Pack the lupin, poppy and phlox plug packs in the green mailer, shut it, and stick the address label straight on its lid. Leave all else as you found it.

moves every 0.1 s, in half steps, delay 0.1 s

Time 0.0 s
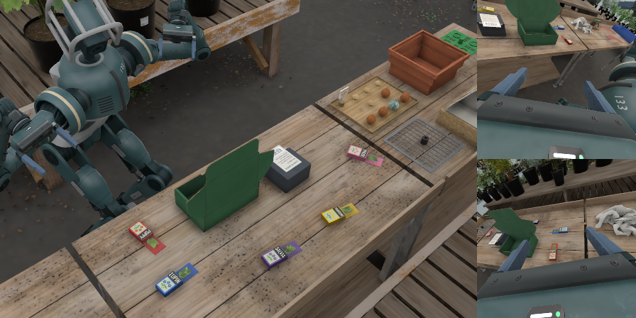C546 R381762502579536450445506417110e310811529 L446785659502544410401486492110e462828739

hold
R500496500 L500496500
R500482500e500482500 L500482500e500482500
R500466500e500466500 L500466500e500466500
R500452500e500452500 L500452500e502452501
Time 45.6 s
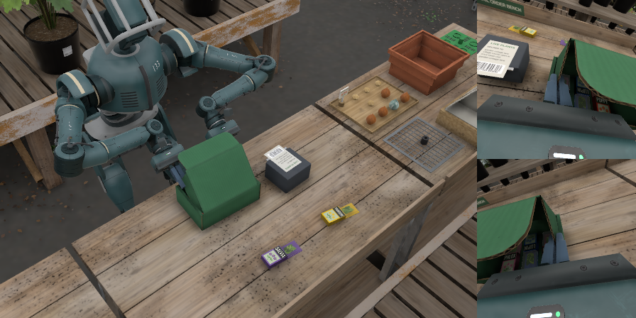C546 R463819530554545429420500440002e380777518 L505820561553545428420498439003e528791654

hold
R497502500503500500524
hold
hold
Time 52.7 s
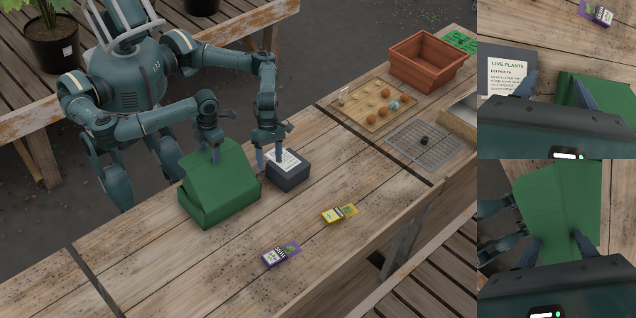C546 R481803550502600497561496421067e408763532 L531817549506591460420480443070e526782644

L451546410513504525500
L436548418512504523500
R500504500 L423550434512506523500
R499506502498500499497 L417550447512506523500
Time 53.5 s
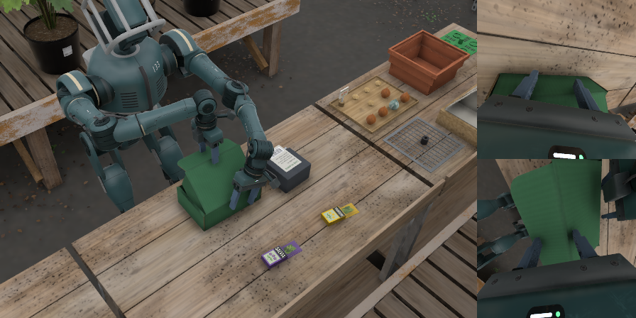C546 R481805550505600492561491421061e407763532 L506835523474593476425465444070e501787608

R512526486479500482500 L495504506
R513524485479500482496e488496492
R512524484477500483500
R510524485477500483497
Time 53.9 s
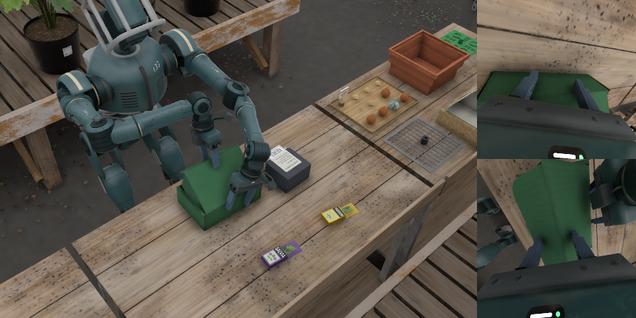C546 R483810548517596478559472424054e405763530 L505836523473593477425464444070e502788609

R508522488477500483500
R506520490479500485496
R504522493480500486500
R500528497483500486497
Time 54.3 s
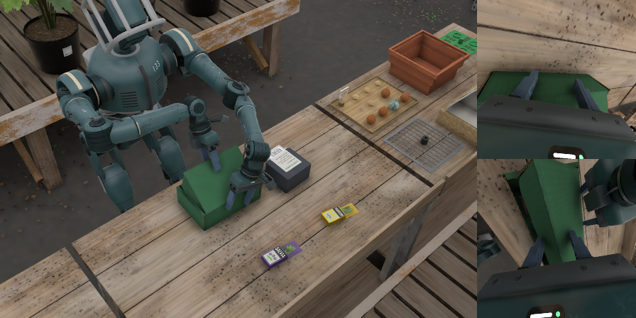C546 R484814546528589464555454430049e403763529 L504836523473593477425464444070e502788609

R496530502488502490500
R493530505492502493500
R495524506
R496518502
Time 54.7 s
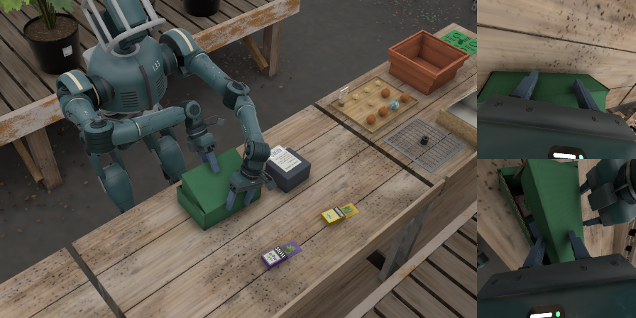C546 R484819547535582455550443435047e403764528 L504836523473593477425464444070e502788609

R497510500
R498506499
hold
hold
R497504500505500504507
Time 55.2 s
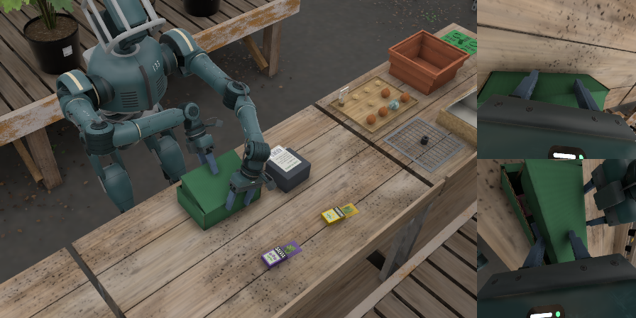C546 R483821548536582455550442435047e403765528 L504836523473593477425464444070e502788609

R495504503508500507518 L500500500
R489504506514500512500 L505494497
R485506511520500517512 L511484496
R484510515524498518500 L524470497498502499500
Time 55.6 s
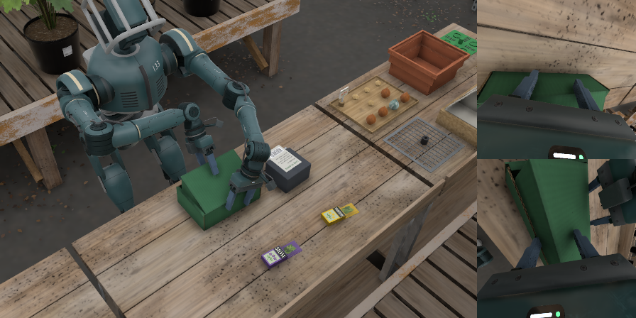C546 R482822549532586459553448433065e403766528 L505836523472593477425464444070e502788609

R484518515523498517500 L533462502495506493500
R488526514515500513500 L536464510490514487500
R492532509509500508500 L538468520487520481500
R495534506 L539472528486522480500
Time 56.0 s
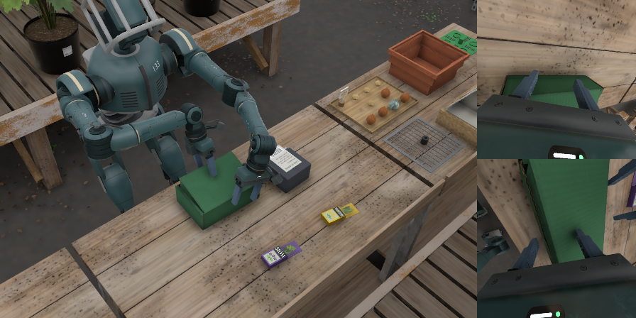C546 R479825551522594473558465427073e403768527 L511829524476594475421466449070e503783609

R496534505503500503500 L535474533484524479500
R497528503 L531478537483526477500
R499518502 L530480539483526477494
R497502503 L529482540484526479500
